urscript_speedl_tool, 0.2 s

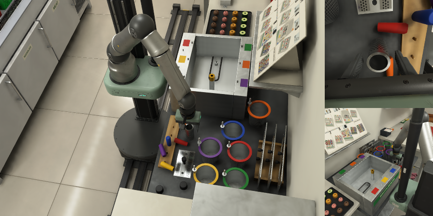R -26 1426 931, 0 100 0, -98 0 22, 64. Base. Camera 1501, -9 80 60, 99 11 0

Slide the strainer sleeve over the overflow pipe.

speedl(in_tool([0.002, 0.001, 0.006, 0.00, 0.00, 0.00]), a=5)
rq_move(106)
set_base([0.000, 0.000, 0.00])
